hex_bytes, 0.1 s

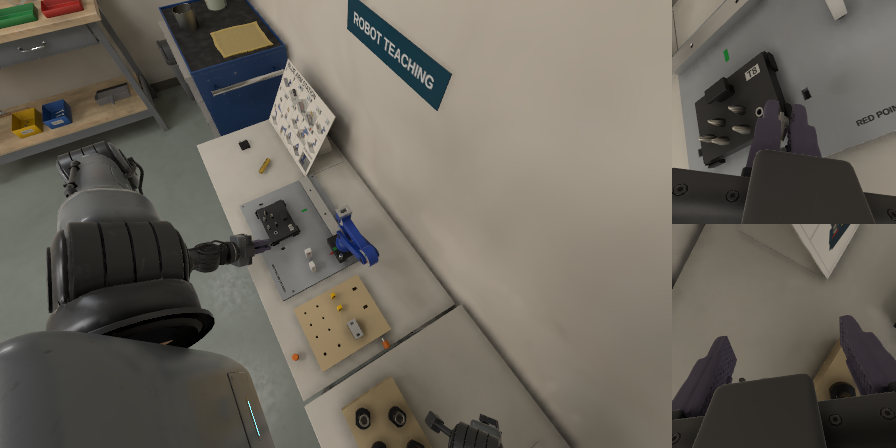R 316 719 -152, 47 86 -18, -36 1 -93, 94. L -243 851 384, 61 64 47, -2 61 -79, 11. Base. Head 61 61. Camera 1693, 0 88 48, 100 0 0

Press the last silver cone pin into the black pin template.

8008008008008008000007FE7C98107917A78B6FFF800800800800800
